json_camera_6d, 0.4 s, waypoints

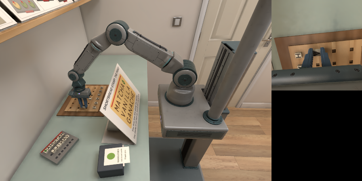R -341 98 922, 1 86 51, -100 -2 5, 19. Base. Camera 710, -3 -77 -64
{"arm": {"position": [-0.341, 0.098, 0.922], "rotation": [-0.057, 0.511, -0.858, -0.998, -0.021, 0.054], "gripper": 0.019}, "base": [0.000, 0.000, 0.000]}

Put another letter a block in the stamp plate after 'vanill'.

{"arm": {"position": [-0.366, 0.136, 0.845], "rotation": [-0.149, 0.507, -0.849, -0.989, -0.080, 0.126], "gripper": 0.009}, "base": [0.000, 0.000, 0.000]}
